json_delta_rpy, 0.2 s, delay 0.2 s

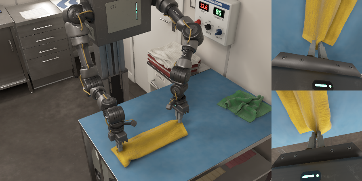R 549 -307 898, 4 0 -100, 100 0 4, 6. L 550 68 898, 5 0 -100, -100 0 -5, 10. Base. Camera 1471 -735 1959, -70 41 -58, 53 85 -4

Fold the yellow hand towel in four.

{"right": {"position": {"x": -8.6, "y": -0.1, "z": -4.8}, "rotation": {"roll": -0.1, "pitch": 1.9, "yaw": -0.1}}, "left": {"position": {"x": -8.3, "y": -0.1, "z": -5.4}, "rotation": {"roll": 0.4, "pitch": 1.9, "yaw": -0.1}, "grip": 0.05}}
